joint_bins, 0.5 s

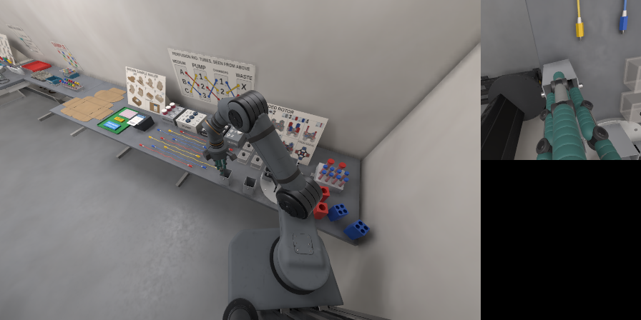R joints 7 -49 43 97 -13 47 -66, 511 244 918, 0 -1 -100, 99 12 0, 25. Torso joints 806. Base. Camera 14 165 1633, 61 -3 -79, -5 -100 0

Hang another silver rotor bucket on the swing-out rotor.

129 126 144 128 133 108 135 0 128 128 128 128
